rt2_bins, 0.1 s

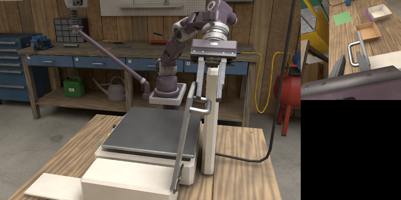R 741 224 341, 70 -2 -72, 1 -100 3, 35. Camera 1368 242 570, -90 -23 -36, -24 97 -2

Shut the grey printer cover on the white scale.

0 131 124 126 133 129 126 174
